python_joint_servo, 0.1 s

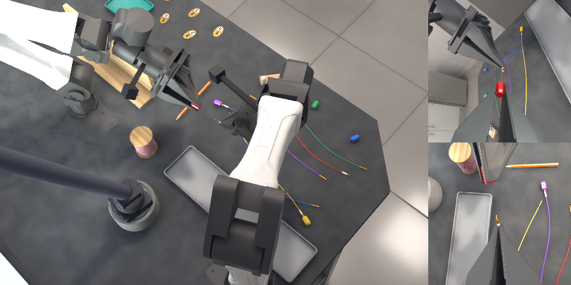R joints 33 -3 113 63 58 103, 232 -36 148, -20 49 -85, 92 38 0, 2. L joints 42 -40 156 -1 67 105, 209 25 172, 36 -85 -39, -54 16 -83, 11. Camera -44 -473 1073, 22 40 -89, 77 -64 -9
right.servo_j([0.582, -0.057, 1.976, 1.105, 1.018, 1.792])
right.gripper.move(0.002)
left.servo_j([0.732, -0.703, 2.731, -0.019, 1.169, 1.838])
left.gripper.move(0.011)

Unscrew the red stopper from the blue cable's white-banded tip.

right.gripper.move(0.000)
left.servo_j([0.632, -0.850, 2.724, 0.151, 1.091, 1.798])
left.gripper.move(0.008)
